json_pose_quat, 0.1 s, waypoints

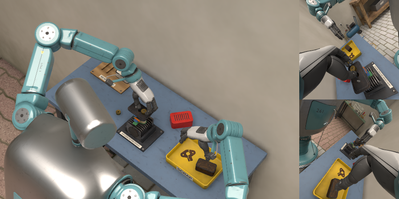R 439 -228 183, 0 1 -100, -1 100 1, 96, tips 15 -11 123, 21 104 124, 4 104 125. L 455 33 175, 0 1 -100, -8 100 1, 26, tips 15 -26 125, 21 -67 125, 4 -67 125. Base. Camera -411 -739 1680, 47 41 -78, 66 -75 1
{"right": {"position": [0.439, -0.228, 0.183], "rotation": [0.002, 0.004, -1.000, -0.003], "gripper": 0.096, "thumb": [0.015, -0.011, 0.123], "index": [0.021, 0.104, 0.124], "middle": [0.004, 0.104, 0.125]}, "left": {"position": [0.455, 0.033, 0.175], "rotation": [0.001, 0.039, -0.999, -0.004], "gripper": 0.026, "thumb": [0.015, -0.026, 0.125], "index": [0.021, -0.067, 0.125], "middle": [0.004, -0.067, 0.125]}, "base": [0.000, 0.000, 0.000]}

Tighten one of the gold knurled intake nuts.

{"right": {"rotation": [0.001, 0.004, -1.000, -0.003], "thumb": [0.016, -0.011, 0.123], "middle": [0.004, 0.105, 0.125]}, "left": {"rotation": [0.001, 0.155, -0.988, 0.000], "gripper": 0.027, "thumb": [0.015, -0.025, 0.124], "middle": [0.003, -0.067, 0.125]}}
